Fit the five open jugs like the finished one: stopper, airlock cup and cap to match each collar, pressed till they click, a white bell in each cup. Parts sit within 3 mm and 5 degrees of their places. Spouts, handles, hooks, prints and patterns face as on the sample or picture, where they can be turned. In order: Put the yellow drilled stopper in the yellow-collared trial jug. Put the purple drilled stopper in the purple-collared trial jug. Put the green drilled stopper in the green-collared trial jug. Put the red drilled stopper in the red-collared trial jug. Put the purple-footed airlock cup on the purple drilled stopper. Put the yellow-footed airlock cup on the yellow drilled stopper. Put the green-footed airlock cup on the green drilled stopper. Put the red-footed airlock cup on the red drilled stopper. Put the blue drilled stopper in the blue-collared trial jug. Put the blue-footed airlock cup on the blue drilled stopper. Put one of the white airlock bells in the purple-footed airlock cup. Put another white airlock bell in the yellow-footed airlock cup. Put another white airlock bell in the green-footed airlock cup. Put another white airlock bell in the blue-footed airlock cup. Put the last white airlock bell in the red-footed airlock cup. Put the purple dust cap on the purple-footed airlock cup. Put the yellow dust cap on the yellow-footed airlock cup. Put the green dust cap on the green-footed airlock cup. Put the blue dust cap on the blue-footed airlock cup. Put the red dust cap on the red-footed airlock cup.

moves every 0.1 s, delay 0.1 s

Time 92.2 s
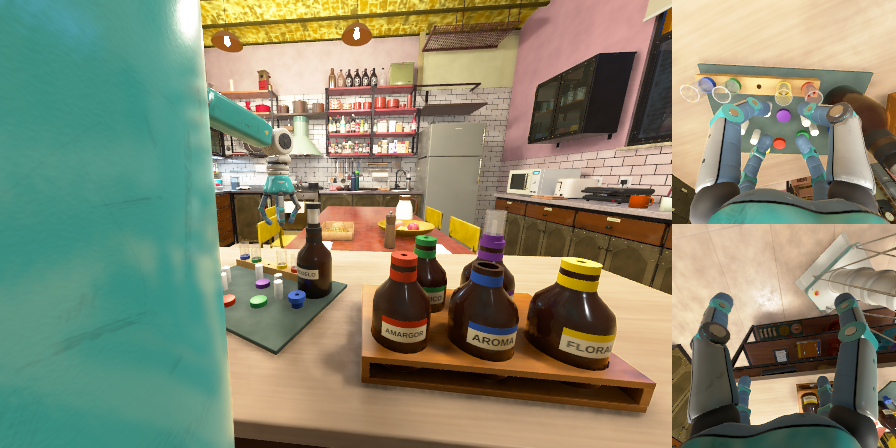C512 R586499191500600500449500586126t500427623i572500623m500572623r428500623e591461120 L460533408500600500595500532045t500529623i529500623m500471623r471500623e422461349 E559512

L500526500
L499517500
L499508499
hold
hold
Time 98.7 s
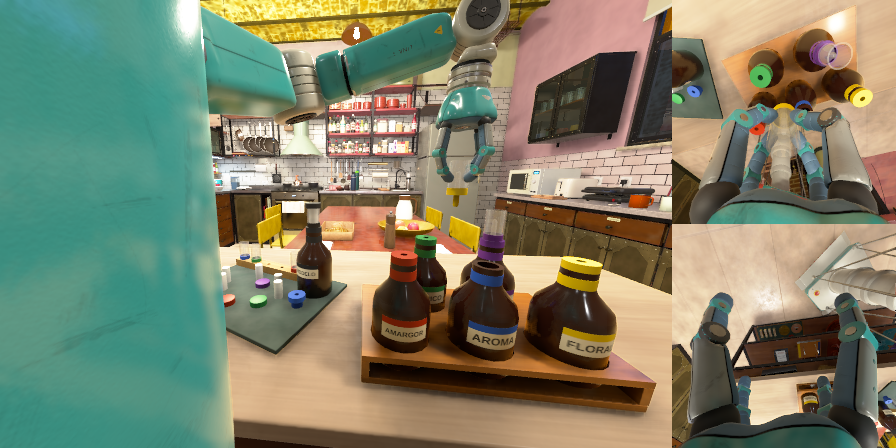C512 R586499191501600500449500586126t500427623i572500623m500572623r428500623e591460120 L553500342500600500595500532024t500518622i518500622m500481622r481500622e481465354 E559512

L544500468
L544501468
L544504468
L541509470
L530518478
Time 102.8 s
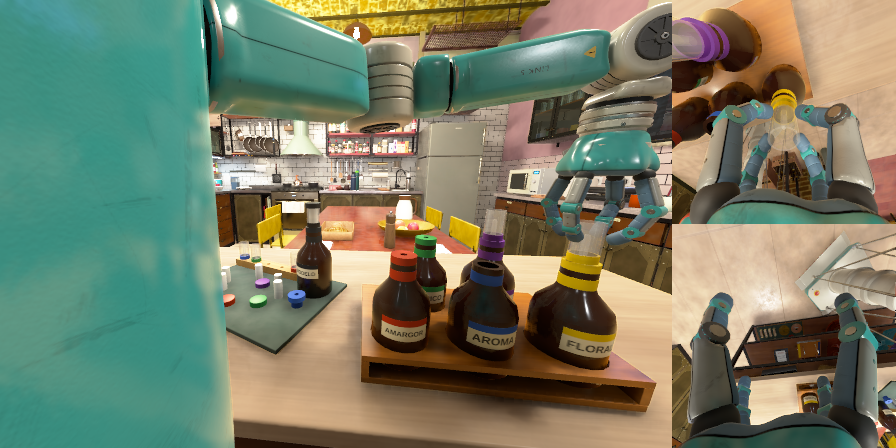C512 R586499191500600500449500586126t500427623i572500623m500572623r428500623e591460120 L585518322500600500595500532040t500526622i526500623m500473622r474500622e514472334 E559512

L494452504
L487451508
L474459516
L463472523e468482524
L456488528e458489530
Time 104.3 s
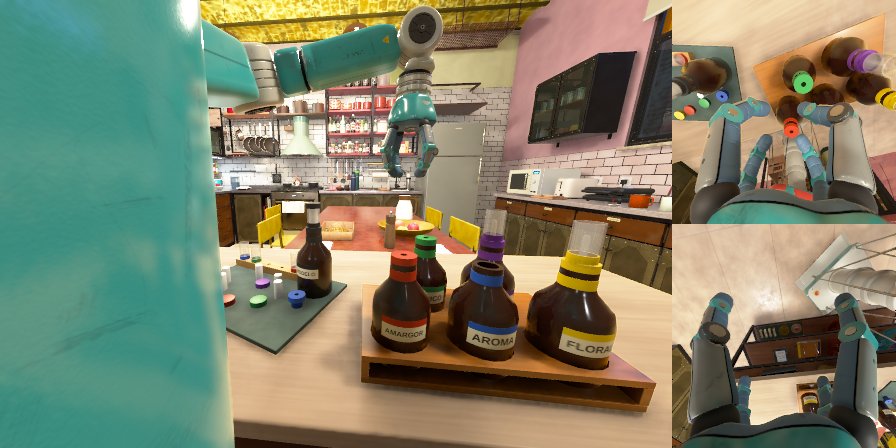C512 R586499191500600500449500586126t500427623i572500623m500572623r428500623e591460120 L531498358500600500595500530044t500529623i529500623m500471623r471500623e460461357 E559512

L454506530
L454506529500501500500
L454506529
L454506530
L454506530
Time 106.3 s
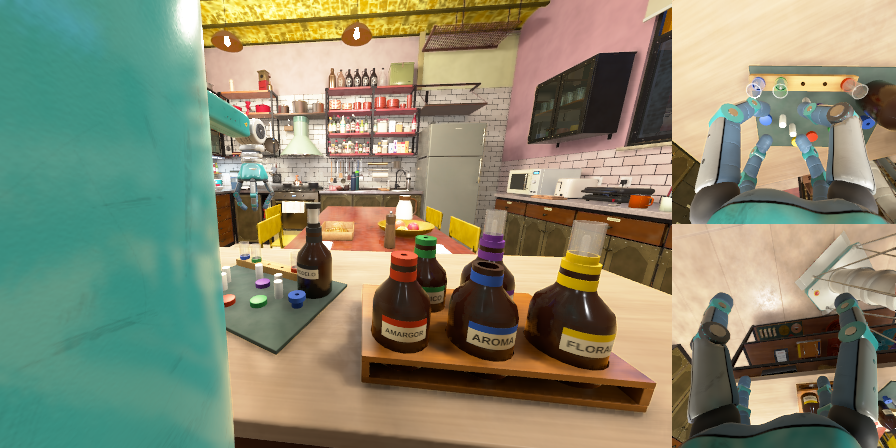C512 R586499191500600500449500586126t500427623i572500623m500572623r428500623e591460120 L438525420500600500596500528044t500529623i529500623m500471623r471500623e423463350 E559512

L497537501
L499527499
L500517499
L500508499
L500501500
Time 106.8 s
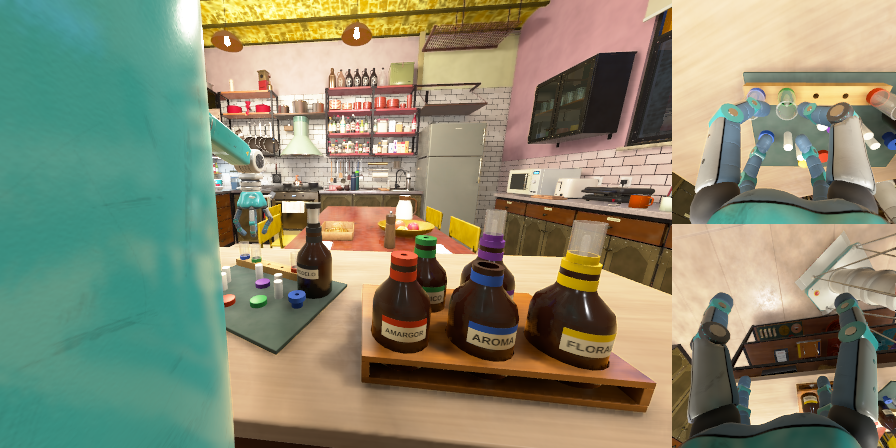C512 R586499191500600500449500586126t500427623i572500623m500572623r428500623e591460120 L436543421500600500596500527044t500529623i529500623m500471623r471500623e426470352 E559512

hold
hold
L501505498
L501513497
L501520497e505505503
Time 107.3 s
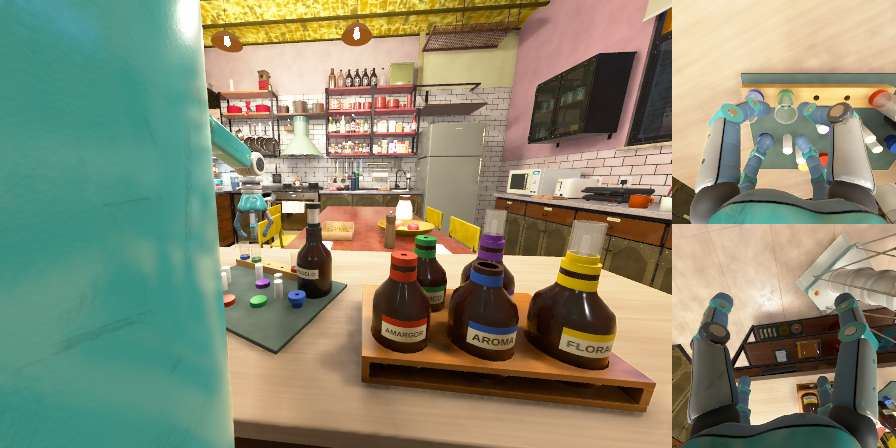C512 R586499191500600500449500586126t500427623i572500623m500572623r428500623e591460120 L436546421500600500596500527044t500529623i529500623m500471623r471500623e426470353 E559512

L500524498
L500522500
L499519499
L499512500
L499507500
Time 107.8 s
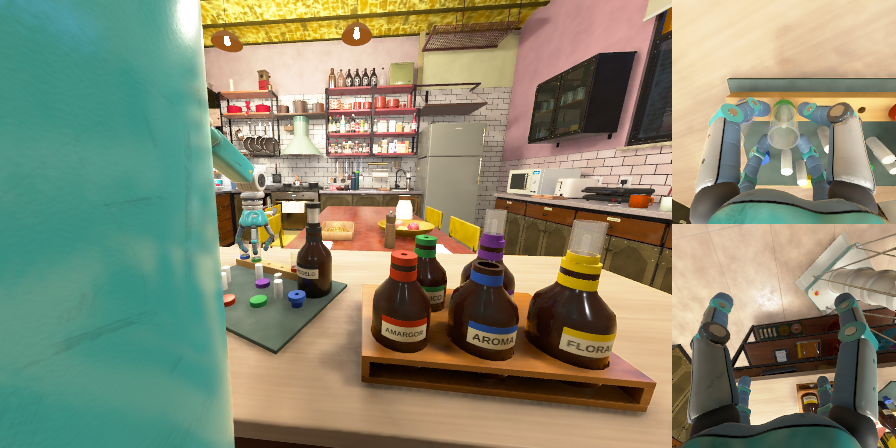C512 R586499191500600500449500586126t500427623i572500623m500572623r428500623e591460120 L437557420500600500596500527044t500529623i529500623m500471623r471500623e429475354 E559512

L500502500
hold
Lt500497500i497500500m500504500r503500500
Lt500489500i489500500m500511500r511500500
Li489500500m500511500r511500500
Lt500494500i494500500m500506500r506500500
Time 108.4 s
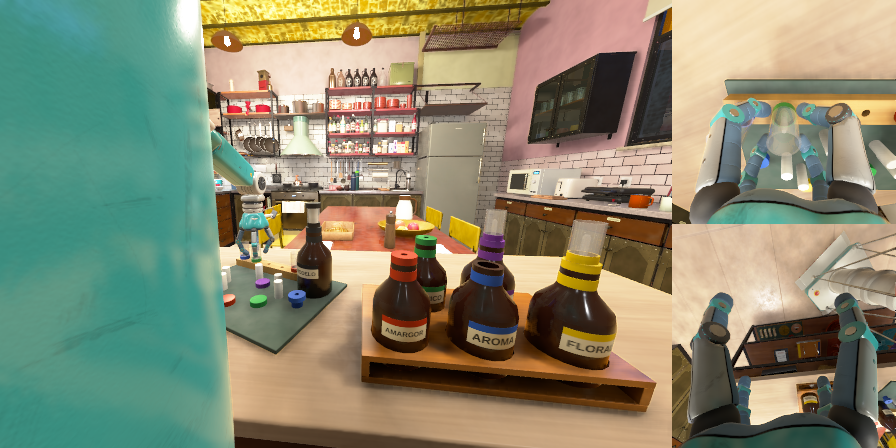C512 R586499191500600500449500586126t500427623i572500623m500572623r428500623e591460120 L437559421500600500596500527038t500525623i526500623m500474623r474500623e429476355 E559512

Lt500492496i487500494m500513494r513500494
Lt500480488i472500482m500530481r529500481
Lt500471479i461500467m500541465r540500466
Lt500471478i460500466m500541464r540500465
Li461500467m500540465r539500466
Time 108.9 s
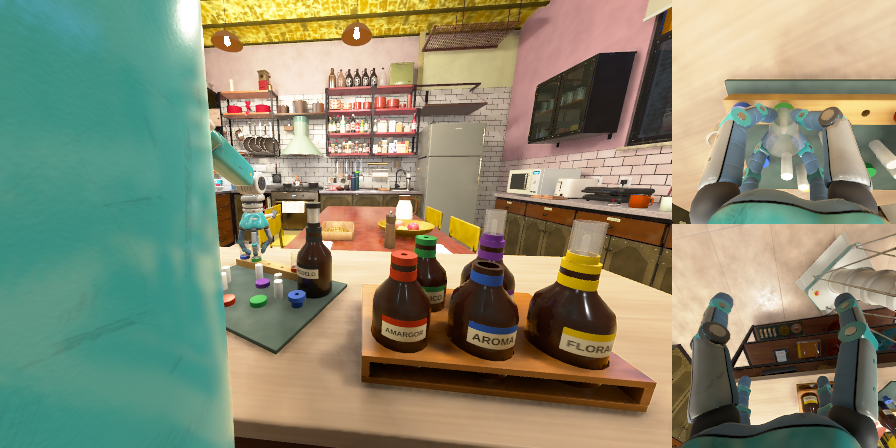C512 R586499191500600500449500586126t500427623i572500623m500572623r428500623e591460120 L437559421500600500596500527024t500518622i519500622m500481622r481500622e429476355 E559512

Lr539500467
Lt500474482i464500471m500538469r537500470
Lt500479488i470500480m500533478r531500479
Lt500480488i471500481m500531479r530500480
L500498499
L500492500
L499484500
L499474500
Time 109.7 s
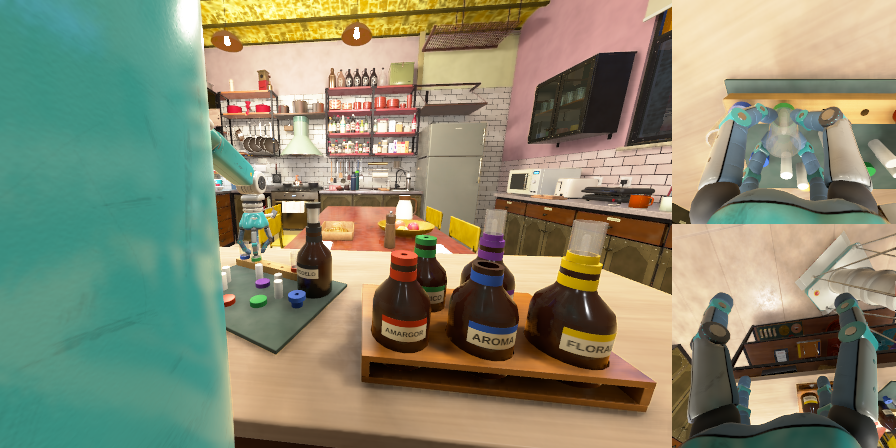C512 R586499191500600500449500586126t500427623i572500623m500572623r428500623e591460120 L437557421500600500596500527024t500518621i519500621m500481622r481500622e429476354 E559512

L500465499
L500455500
L500448500
L500445500
L500445500
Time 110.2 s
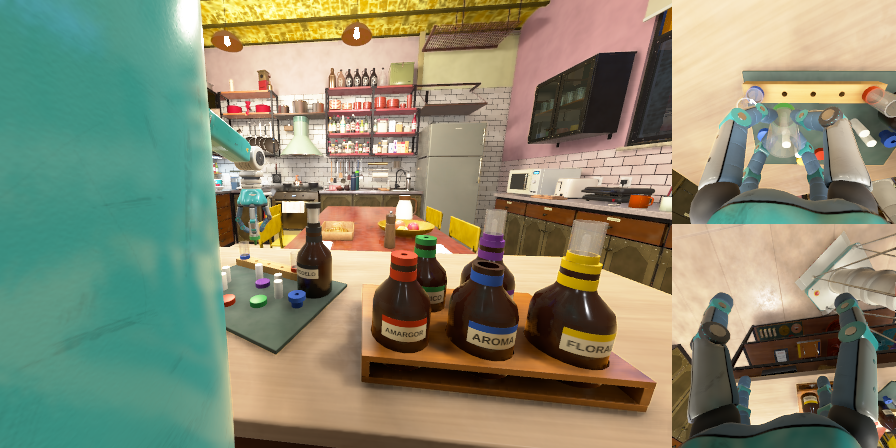C512 R586499191500600500449500586126t500427623i572500623m500572623r428500623e591460120 L437538421500600500596500527024t500518621i519500621m500481622r481500622e425466351 E559512

L500445500
L500445500
L500445500
L501446499t500478486i469500479m500533476r532500478
L507449492t500475484i466500475m500536472r535500474
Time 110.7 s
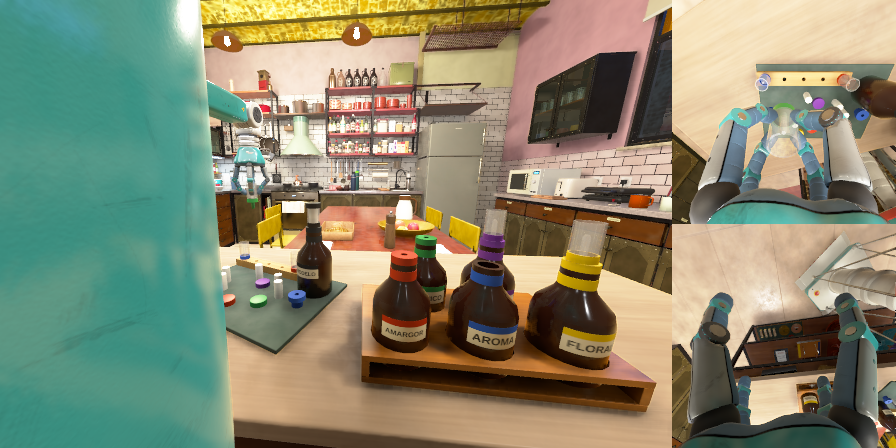C512 R586499191500600500449500586126t500427623i572500623m500572623r428500623e591460120 L437508421500600500596500527024t500518621i519500621m500481622r481500622e424460349 E559512

L515455485t500473480i463500470m500539467r538500469
L528470481t500473481i464500471m500538468r537500470
L540488478t500476484i467500476m500535473r534500475
L546501475t500480488i471500482m500531479r530500481
L546506473
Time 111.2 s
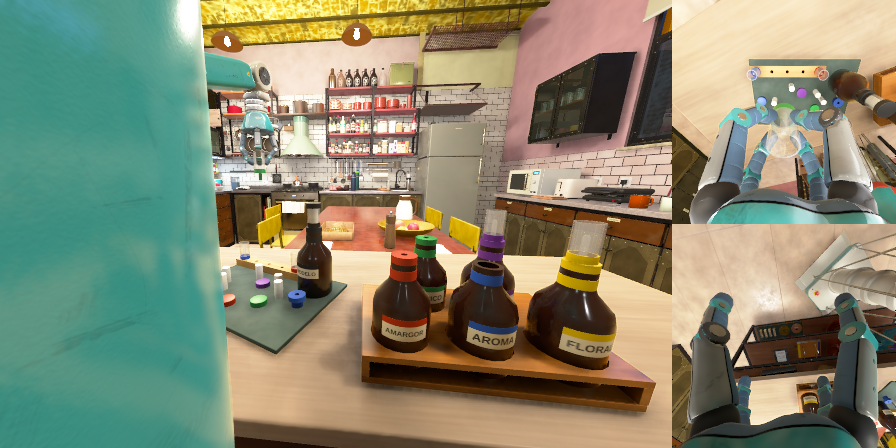C512 R586499191501600500449500586126t500427623i572500623m500572623r428500623e591460120 L448490413500600500596500527024t500518621i518500621m500481622r481500622e423456348 E559512

L545507471t500478486i469500479m500533476r532500478
L545507471t500480488i471500481m500531479r530500480
L545507471499500499500
L546507471
L545507471
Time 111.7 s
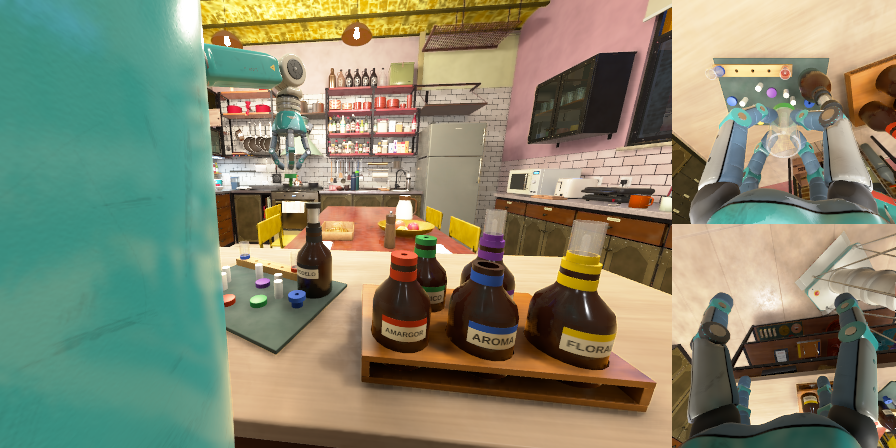C512 R586499191500600500449500586126t500427623i572500623m500572623r428500623e591460120 L473494397499600500596500527024t500518621i519500622m500481622r481500622e423456347 E559512

L545506471
L545507471e519502509
L545507472
L544506472
L544507471
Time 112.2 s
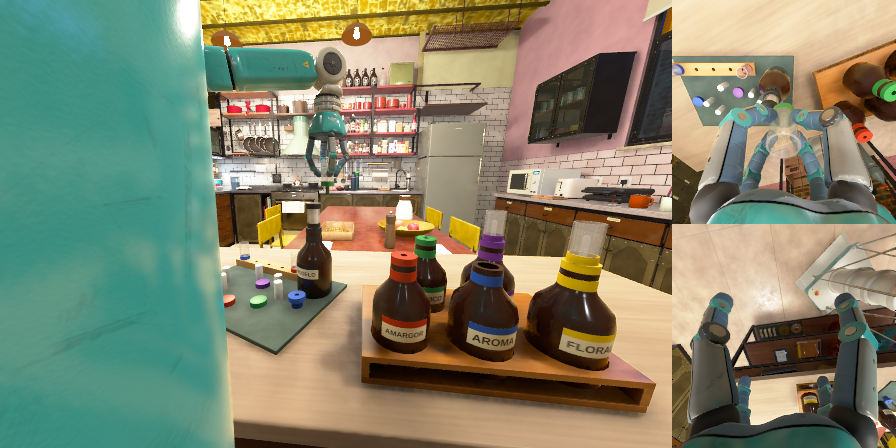C512 R586499191500600500449500586126t500427623i572500623m500572623r428500623e591461120 L497498382500600500596500527024t500518621i519500622m500481622r481500622e433458352 E559512

L544507471
L545506471500500499500
L545506471
L544507471e539505504
L544508471e540502501
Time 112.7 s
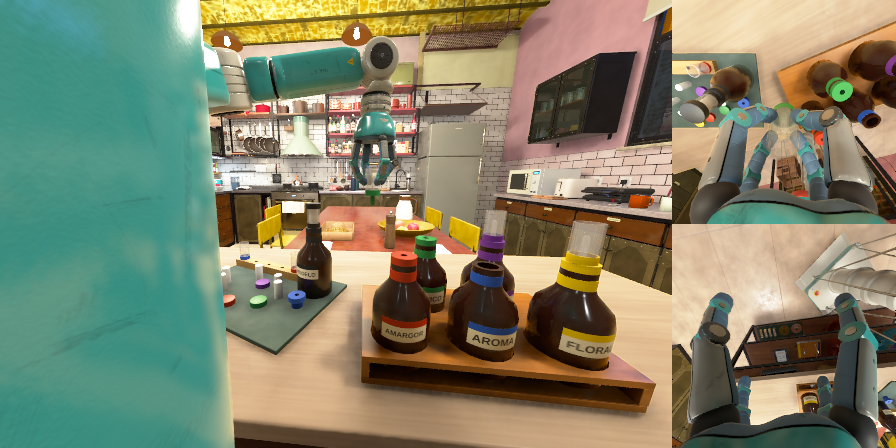C512 R586499191500600500449500586126t500427623i572500623m500572623r428500623e591461120 L521502366500600500596500527024t500518621i519500622m500481622r481500622e451462357 E559512

L543509472e541504499
L535513477
L523517484
L511517492
L503514497
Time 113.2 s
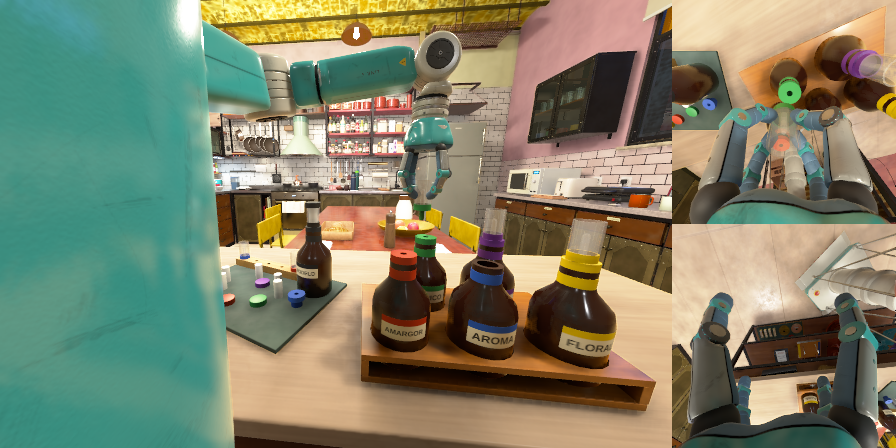C512 R586499191500600500449500586126t500427623i572500623m500572623r428500623e591460120 L541509354500600500596500527024t500518621i519500622m500481622r481500622e469465357 E559512

L500508499
hold
hold
hold
L500500502
L502502505
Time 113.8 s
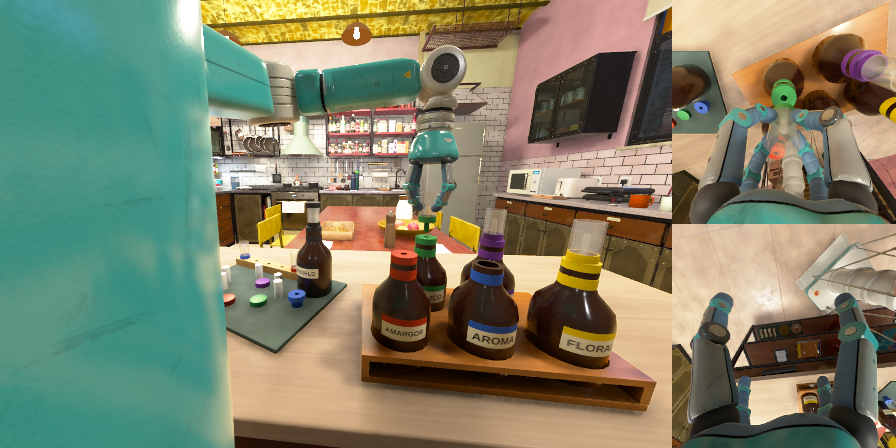C512 R586499191500600500449500586126t500427623i572500623m500572623r428500623e591460120 L542513353500600500596500527024t500518621i519500622m500481622r481500622e470466357 E559512

L502503504
L501503502
L500503501
L499503500
L499504500
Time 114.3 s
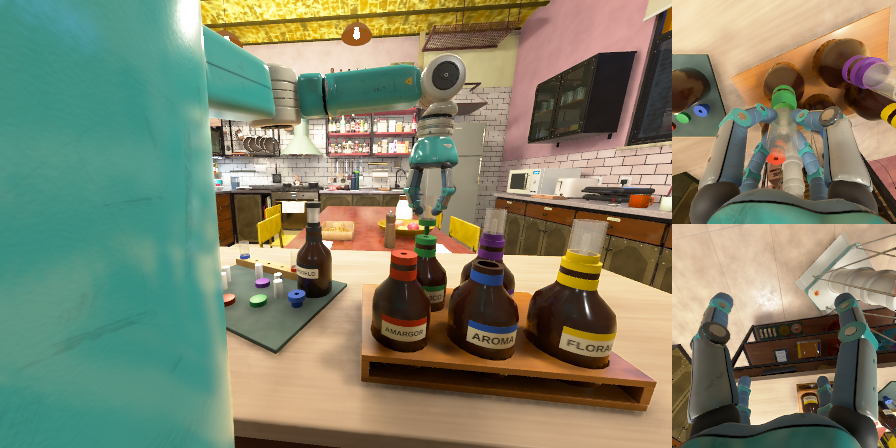C512 R586499191500600500449500586126t500427623i572500623m500572623r428500623e591460120 L543515355500600500596500527024t500518621i519500622m500481622r481500622e471468357 E559512

L499505500
L499507499
L499509499
L499509499
L500509500
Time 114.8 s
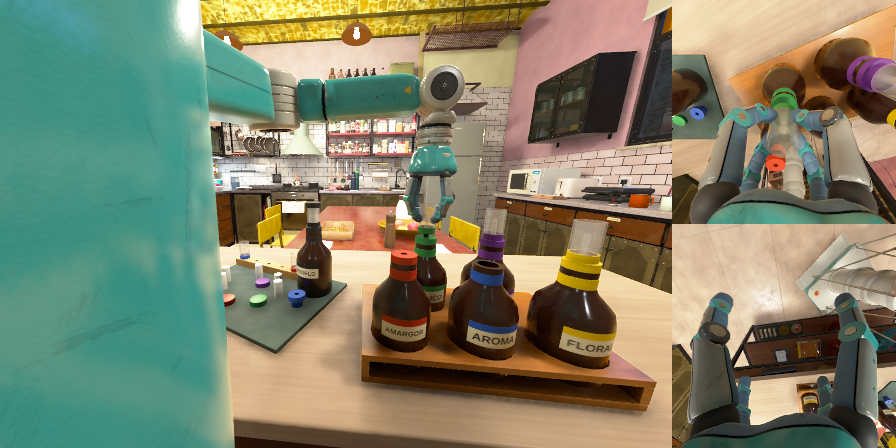C512 R586499191500600500449500586126t500427623i572500623m500572623r428500623e591460120 L543519355500600500596500527024t500518621i519500622m500481622r481500622e471469357 E559512

L500508500
L499510499t500478487i469500479m499533476r532500478
L499514500t500475484i466500475m499536472r535500474
L499517500t500473481i462500469m500539468r538500469
L498517500t500472480i461500468m500540467r539500467
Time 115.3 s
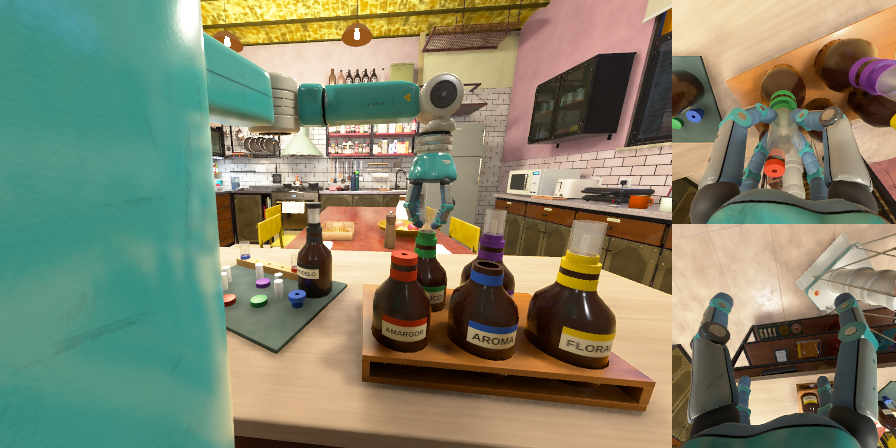C512 R586499191501600501449500586126t500427623i572500623m500572623r428500623e591460120 L544522355501600501596499527024t500518621i518500621m500481621r481500621e471470358 E559512

Lt500472479
hold
hold
L499507500t500484492i477500487m500524487r523500487
L499499500t500500501i499500500m500501500r501500500
L499498500t500501500i501500500m500499500r499500500
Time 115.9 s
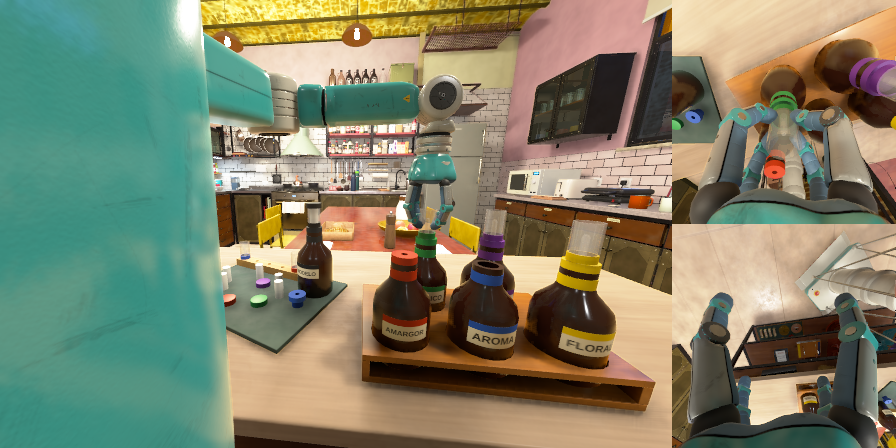C512 R586499191501600500449500586126t500427623i572500623m500572623r428500623e591460120 L544522355501600501596499527024t500518621i519500621m500481621r482500621e471471358 E559512

Lt500502500i502500500m500498500r498500500
Lt500503500i503500500m500498500r498500500
L499498499t500506500i505500500m500495500r495500500
L499490499t500508501i507500501m500494501r493500501
L499480500t500506501m500494501
L498469501500501500500i504500501r496500501
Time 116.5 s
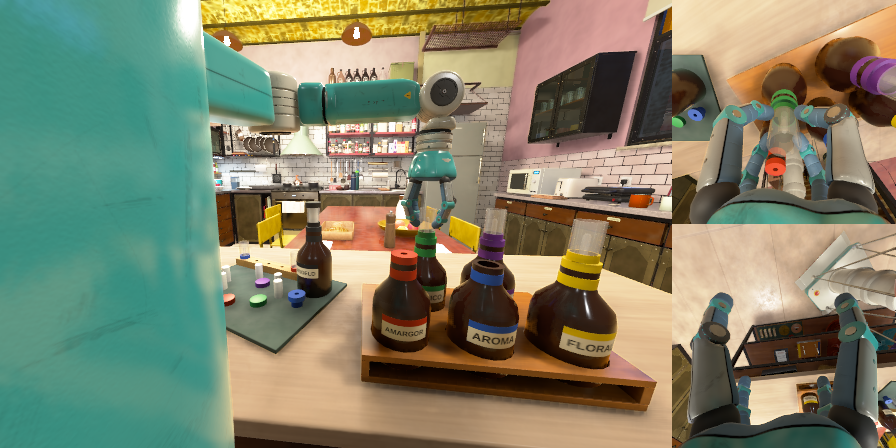C512 R586499191500600500449500586126t500427623i572500623m500572623r428500623e591460120 L543520354500600500596500527037t500526622i525500622m500475622r475500622e471470357 E559512

L496462502500502500500
L487459508500503500500
L477461515500503500500
L466472521500504500500
L460486525500504500500
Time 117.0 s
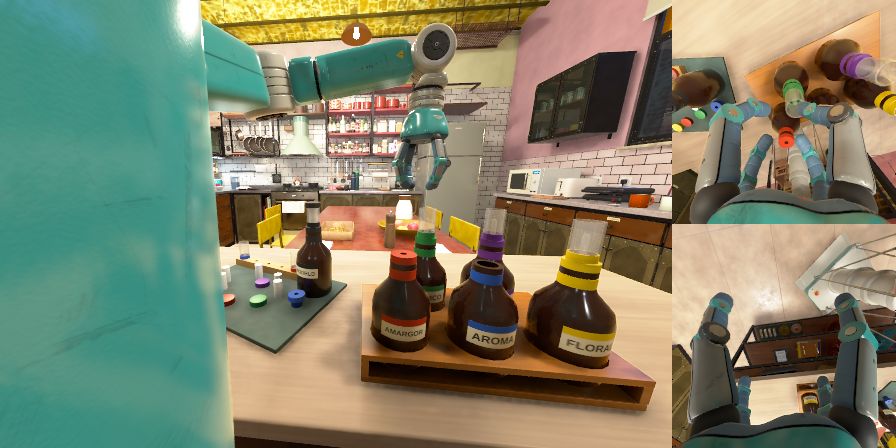C512 R586499191500600500449500586126t500427623i572500623m500572623r428500623e591460120 L538501358500600500597500524044t500529623i528500623m500472623r472500623e467463357 E559512

L456496527500504500500
L455501528500504500500
L456502528500504501500
L456503528500504501500
L456503528500504500500
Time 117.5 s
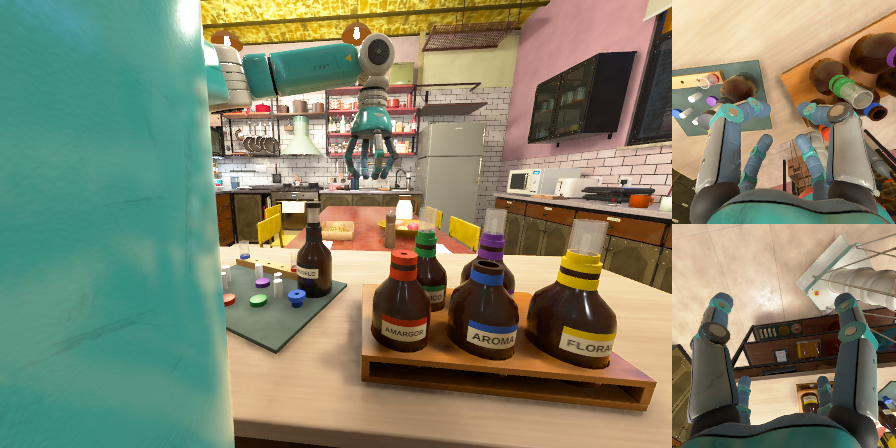C512 R586499191500600500449500586126t500427623i572500623m500572623r428500623e591460120 L516499373500600500599500516044t500529623i528500623m500472623r472500623e447461356 E559512

L456503528500504500500
L456503528500504500500
L456503528501504500500
L456505528501504500500
L457509527500504500500
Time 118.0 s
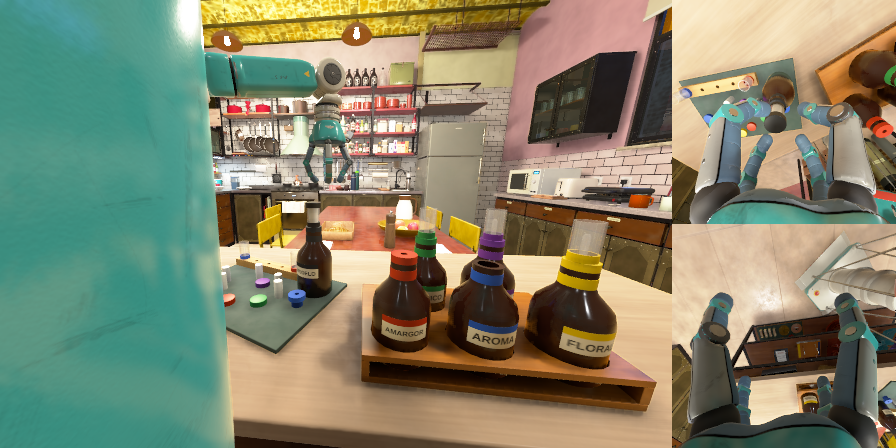C512 R586499191500600500449500586126t500427623i572500623m500572623r428500623e591460120 L492501388500600500600500509044t500529623i528500623m500472623r472500623e430459352 E559512

L460518525500504500500
L466528521500504501500
L476538515500504501500
L485546509501504500500
L493550504501504500500
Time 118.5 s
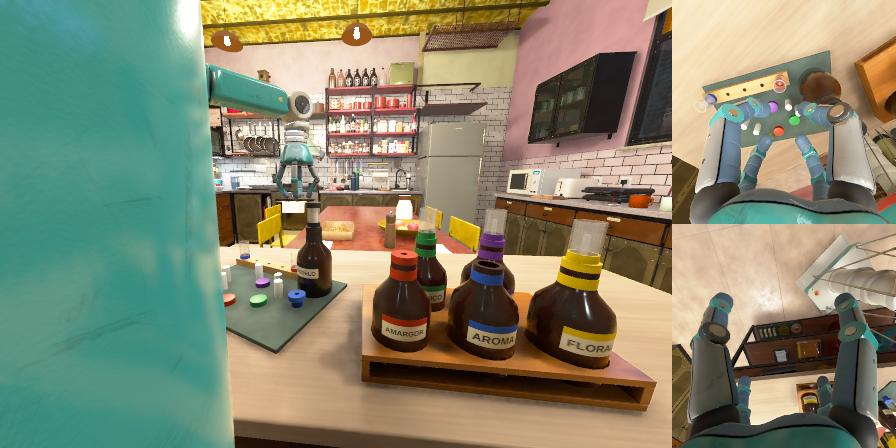C512 R586499191500600500449500586126t500427623i572500623m500572623r428500623e591460120 L473514401500600499600500501044t500529623i528500623m500472623r472500623e424459349 E559512

L497549500500504500500
L499543499500504500500
L500535499500503500500
L500525499500502500500
L499516500e505502503
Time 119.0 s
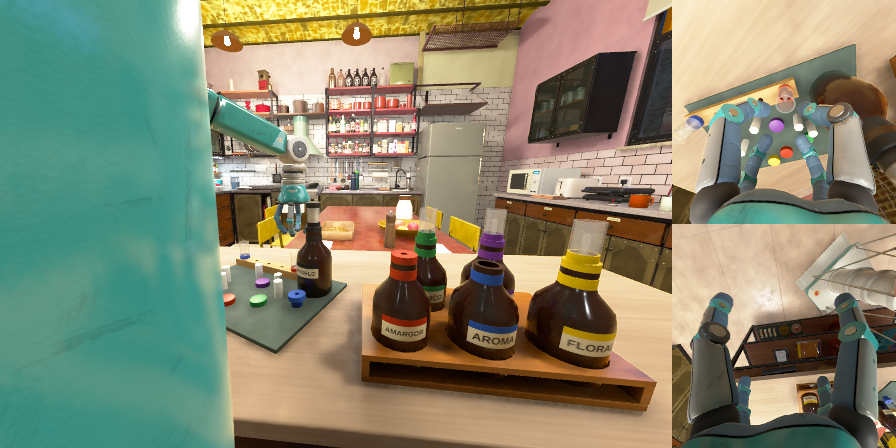C512 R586499191500600500449500586126t500427623i572500623m500572623r428500623e591460120 L472539402500600500600500494044t500529623i528500623m500472623r472500623e425464351 E559512

L500507500501501499500
hold
L499499499500500500500
hold
L499500500
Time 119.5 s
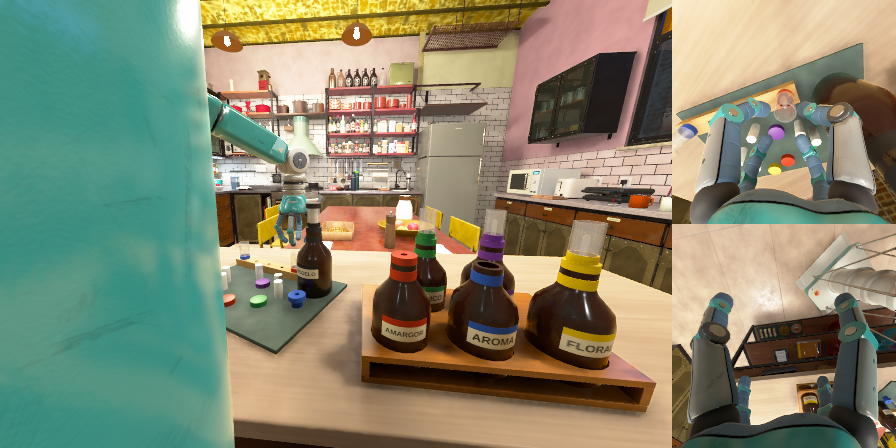C512 R586499191500600500449500586126t500427623i572500623m500572623r428500623e591460120 L472544402500600500600500493044t500529623i528500623m500472623r472500623e426464351 E559512

L499506499
L499512498
L499519498
L499524498
L499523499
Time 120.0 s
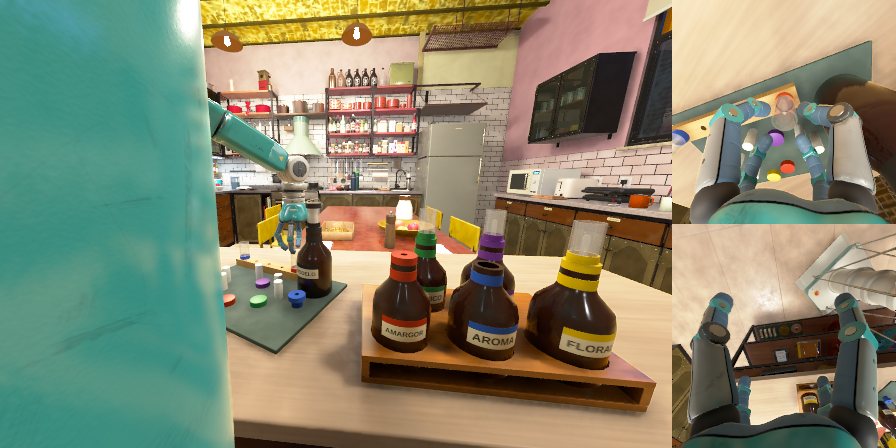C512 R586499191500600500449500586126t500427623i572500623m500572623r428500623e591460120 L471550401500600500600500493044t500529623i528500623m500472623r472500623e427466352 E559512

L499519500
L499512500
L500507499
hold
hold
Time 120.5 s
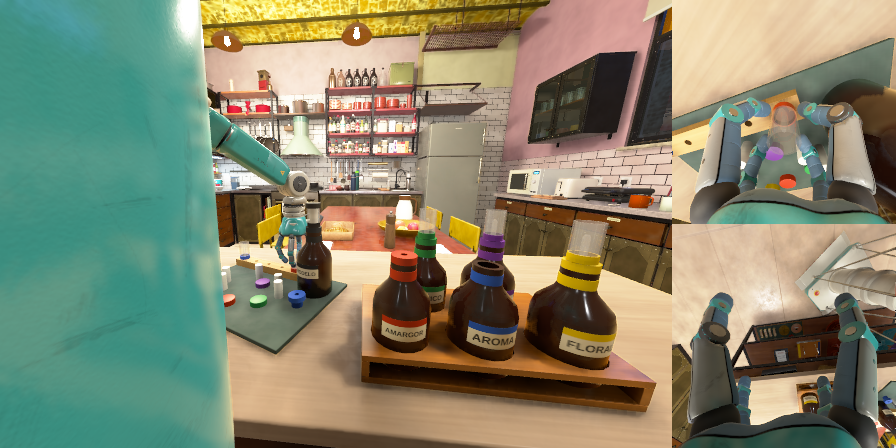C512 R586499191500600500449500586126t500427623i572500623m500572623r428500623e591460120 L472558401500600500600500493044t500529623i528500623m500472623r472500623e429470354 E559512

Lt500497500i497500500m500503500r503500500
Lt500489500i489500500m500511500r511500500
Lt500489500m500511500
Lt500496500i496500500m500504500r504500500
L499499500t500492496i487500494m500513494r513500494
Lt500480488i471500482m500530481r529500482
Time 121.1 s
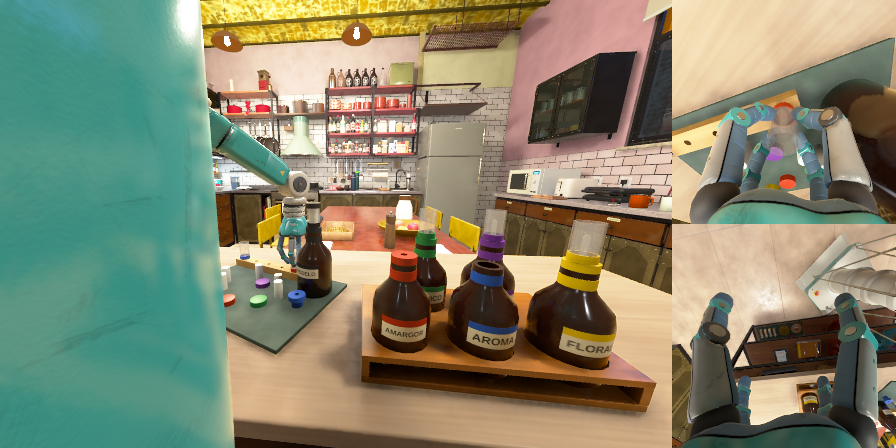C512 R586499191500600500449500586126t500427623i572500623m500572623r428500623e591460120 L472558401500600500600500493029t500520623i521500623m500479624r479500623e429470354 E559512

Lt500470478i460500466m500541465r540500466
Lt500470478i460500465m500540465r540500465
Lt500471479i461500466m500540466r539500466
Li461500467r539500467
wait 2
L500491500
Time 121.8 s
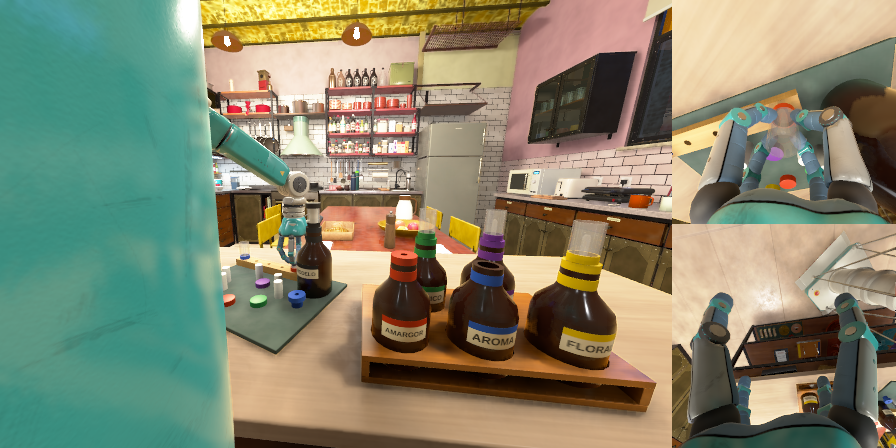C512 R586499191500600500449500586126t500427623i572500623m500572623r428500623e591460120 L471559401500600500600500493024t500518621i519500621m500481622r482500621e429470354 E559512

L500483500
L500473500
L500464499
L500454500
L500447500
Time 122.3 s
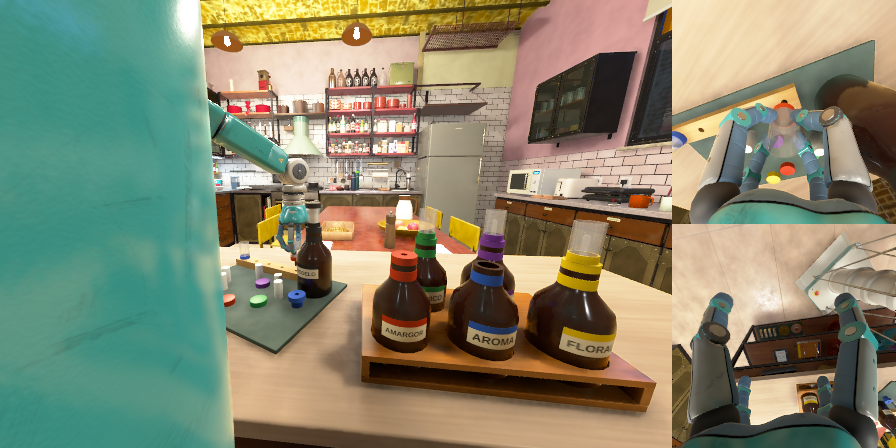C512 R586499191500600500449500586126t500427623i572500623m500572623r428500623e591460120 L471548401500600500600500493024t500518621i519500621m500481622r482500621e426466352 E559512

L500444500
L500444500
L500444500
L500444499
L504446495
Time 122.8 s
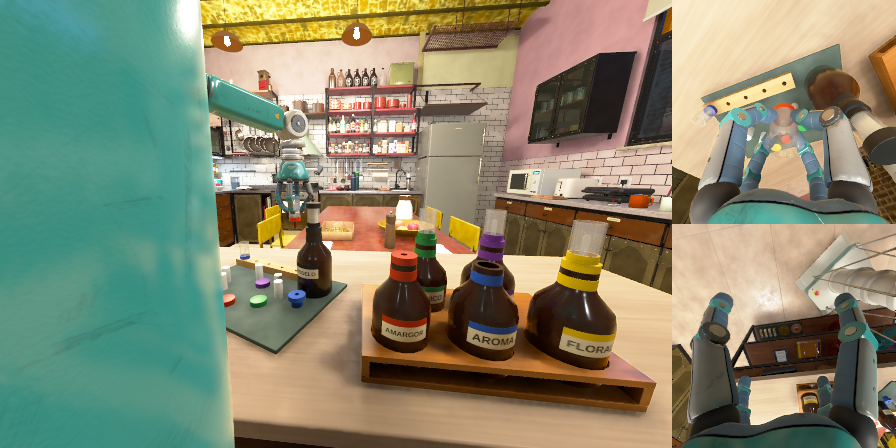C512 R586499191500600500449500586126t500427623i572500623m500572623r428500623e591460120 L472519401500600500600500493024t500518621i519500621m500481622r482500621e422459348 E559512

L510450487
L519466474499500500500
L527482463
L531494457
L532499455
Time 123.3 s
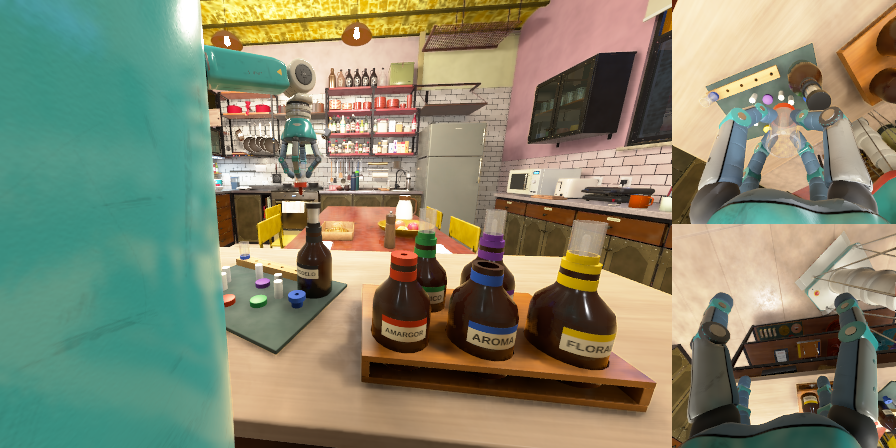C512 R586499191500600500449500586126t500427623i572500623m500572623r428500623e591460120 L479498391500600500600500493024t500518621i519500621m500481622r482500621e422456347 E559512

L533501454
L532502455
L532502456
L533501455e520501509
L532501455
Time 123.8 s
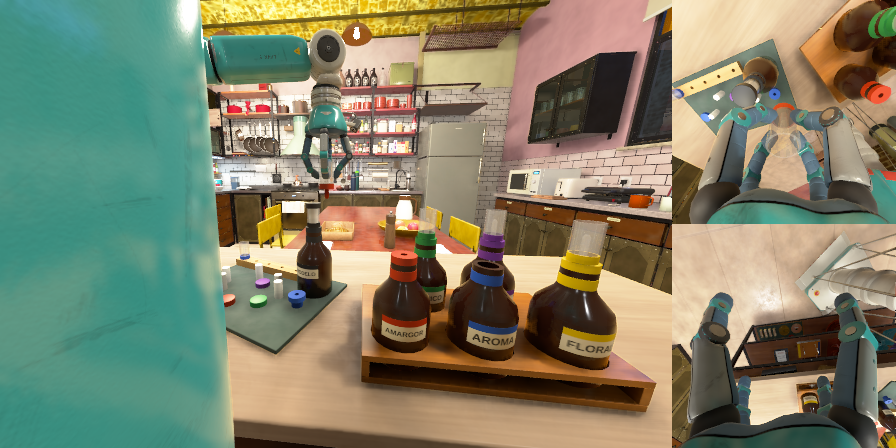C512 R586499191500600500449500586126t500427623i572500623m500572623r428500623e591460120 L496499366500600501600500493024t500518621i519500621m500481622r482500621e427457350 E559512

L532500454
L532501454499500500500
L532502455
L531506456
L529511459
